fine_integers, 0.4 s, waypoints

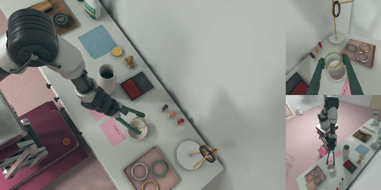R 563 -330 159, 49 -62 -62, -76 -65 5, 62. Camera 310 -402 1143, 32 16 -93, 80 -58 18
56343,-33007,15946,22918,-10235,10859,6173

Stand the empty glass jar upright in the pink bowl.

56287,-33727,9594,23037,-10981,10918,5218
